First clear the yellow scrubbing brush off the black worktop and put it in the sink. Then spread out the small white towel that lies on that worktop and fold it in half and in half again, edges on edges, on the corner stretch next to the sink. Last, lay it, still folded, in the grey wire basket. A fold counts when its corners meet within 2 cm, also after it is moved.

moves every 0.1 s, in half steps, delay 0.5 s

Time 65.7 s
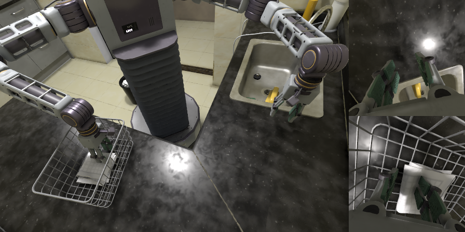C552 R403658327497599485481484403050e320566380 L580642350490599504410489542050e575587448

R498500494500500500487
R496500491
R497500488497500499474
R497500488
R496500491500500500490
R495500489500500500490
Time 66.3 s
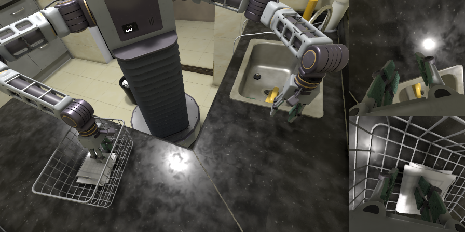C552 R403658327497599485481485403050e321566379 L580642350490599504410489542050e575587448

R495500489500500500491
R497500492500500500492
R499500498501500502494
R498502501501500502495
R497502502502500499495
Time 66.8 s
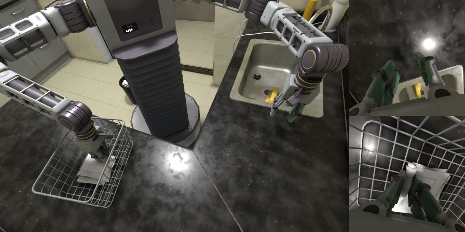C552 R402658323497599484481484403015e321566379 L580642350490599504410489542050e575587448

R497502502502500499495
R499502503500500500495
R499502503
hold
hold
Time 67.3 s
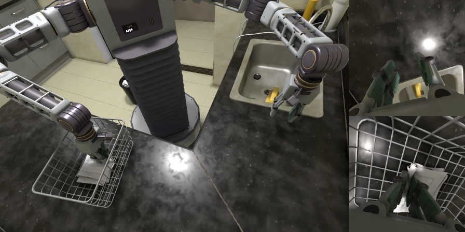C552 R402658322497599484481484403009e322566379 L580642350490599504410489542050e575587448

R498496501500500500500
R497486499498500501500
R495470496492500503500
R495454492488500503500
R492438484482500502500
R489430479481500503500
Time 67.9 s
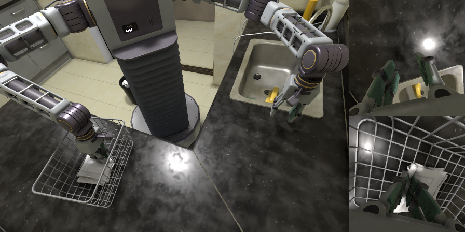C552 R402658322497599484481484403009e321566379 L580642350490599504410489542050e575587448

R486426468477500505500
R484428458474500505500e494484506
R482440450474500505500e498484504
R481452445474500505500
R482476447479500504500
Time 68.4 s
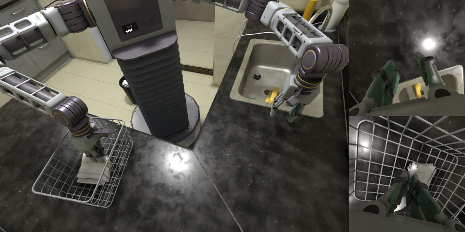C552 R401648319496597475482474405008e318564382 L580642350490599504410489542050e575587448

R487486451483500504500
R491500468489500502500
R494502480
R497500492
hold
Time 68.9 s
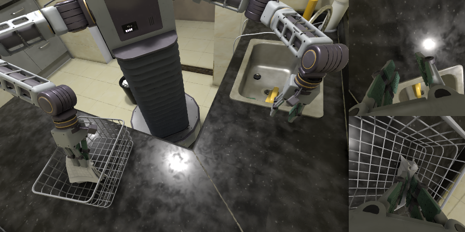C552 R396633307491589455483454413008e316562384 L579642350490599504410489542050e575587448

hold
hold
hold
hold
hold
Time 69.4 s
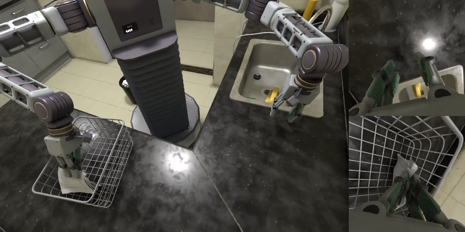C552 R394633300490586450484449415008e317562383 L579642350490599504410489542050e575587448

hold
hold
hold
hold
hold
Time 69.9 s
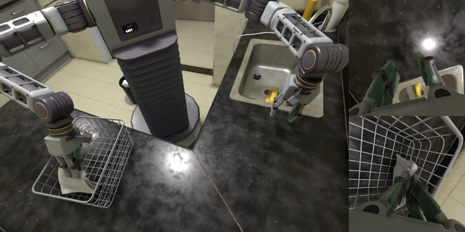C552 R395633300490586450484449415008e317562383 L580642350490599504410489542050e575587448

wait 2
R501502504
R500508507
R503518515
R504526524
R507526533500500500500
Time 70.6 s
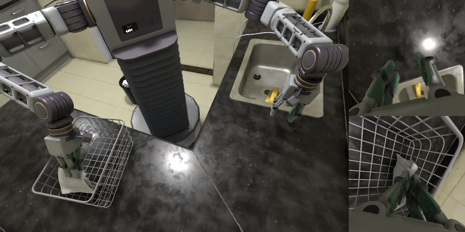C552 R395633300490586450484449415008e317562383 L579642350490599504410489542050e575587448

R511520543502500499500
R515516552504500499500
R517514556509500499500
R517516556511500498500
R517522551515500497500
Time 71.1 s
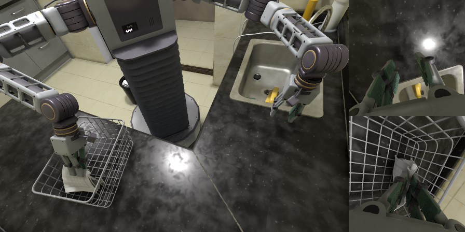C552 R396639304491586450484449415008e317564383 L579642350490599504410489542050e575587448

R513530546519500497500e510498489
R512534540521500496500e513498487 Le496502493
R509534535518500495500
R505536533518500498500
R506526524515500497500
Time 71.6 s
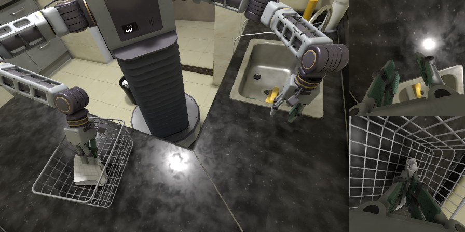C552 R400644317492590457483456412008e316565383 L580642350490599504410489542050e575587448

R504524521512500497500
R504520517508500497500
R500512512504500499500
hold
hold
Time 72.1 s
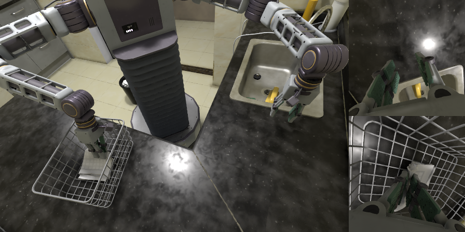C552 R402653326494596472482472406008e318566382 L580642350490599504410489542050e575587448

R499498503
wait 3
R499498503502500499527
hold
R498498501500500500500
hold
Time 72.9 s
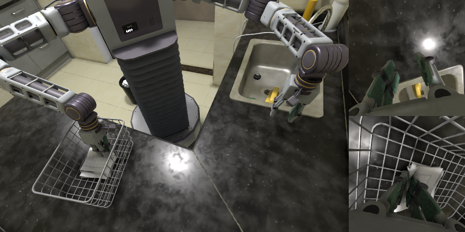C552 R403656328495597476481475405008e319567381 L580642350490599504410489542050e575587448

R501496502
hold
R499494503
R498490504
R499480506502500499500
R500470507504500499500
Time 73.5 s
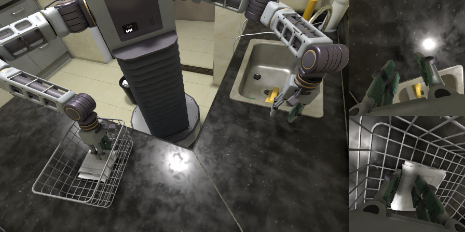C552 R403657328496597476481476405035e319567381 L580642350490599504410489542050e575587448

R499464510506500498500
R499460513511500498500
R494464516515500497500
R494468516519500497500
R493476514519500497500
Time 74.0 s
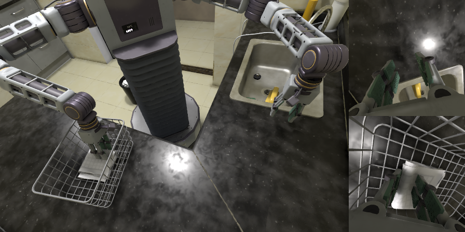C552 R403654329496597477481477405035e318566382 L579642350490599504410489542050e575587448

R493484512515500497500
R495490508509500499500
hold
hold
hold
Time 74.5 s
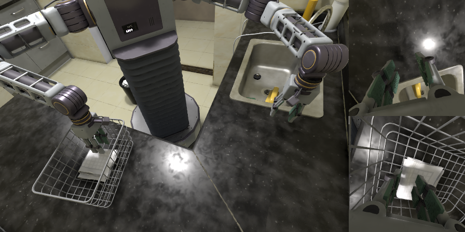C552 R402646332498599489481489402035e316565384 L580642350490599504410489542050e575587448

hold
hold
R497498502
hold
hold
hold
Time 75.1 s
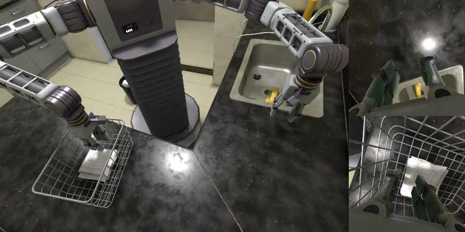C552 R401644333499600495481495402035e316565384 L579642350490599504410489542050e575587448

R503502501498500501503
R504510499496500501509
R505518497493500500500e514498488
R508526495489500502504
R508530495489500502500
R508530495489500502500
R502528496493500500500
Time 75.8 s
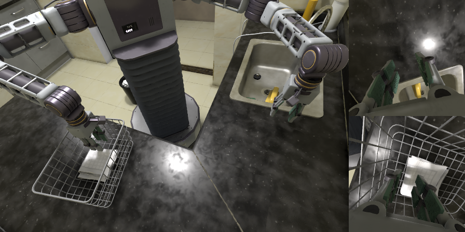C552 R401645333499600494481494402042e316565384 L579642350490599504410489542050e575587448

R502526499496500501500
R499522503
R501518502
R498512501
R498508501
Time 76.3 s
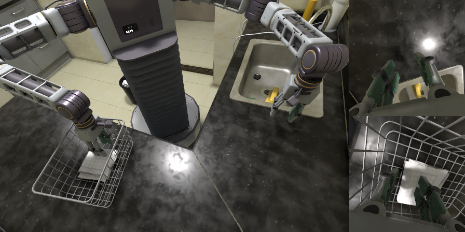C552 R403653331497599486481486403049e319566381 L580642350490599504410489542050e575588448

R499502498
R498500494499500498488
R498500489
R496502486500500500478
R497500488
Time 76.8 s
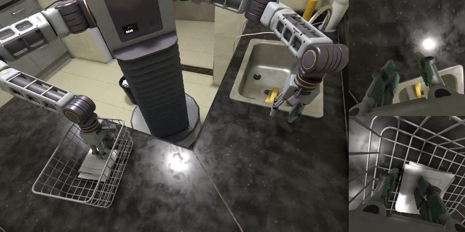C552 R403658331497599485481485403049e320567380 L580642350490599504410489542050e575588448

R497500488500500500490
R496500491500500500490
R496500491500500500490
R498500494500500500493
R499500498500500500494
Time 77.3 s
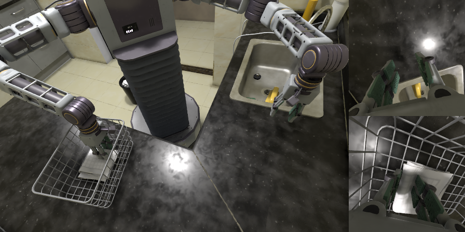C552 R403658328497599485481484403024e320567380 L580642350490599504410489542050e575588448

R498502501500500500495
R498502501500500500495
R498500501500500500495
R497494499498500501500
R496484498496500501500
